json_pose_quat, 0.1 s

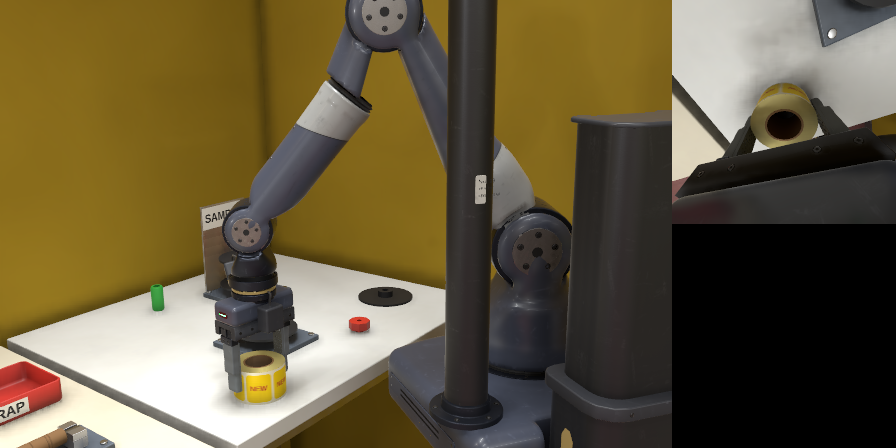R 186 365 32, 0 0 -100, 48 -88 0, 76. Camera -779 531 491, 93 -28 -24, -30 -96 -3
{"arm": {"position": [0.186, 0.365, 0.032], "rotation": [0.002, 0.969, 0.246, 0.001], "gripper": 0.076}}

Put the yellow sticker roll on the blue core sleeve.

{"arm": {"position": [0.187, 0.364, 0.048], "rotation": [-0.002, 0.969, 0.246, 0.001], "gripper": 0.069}}
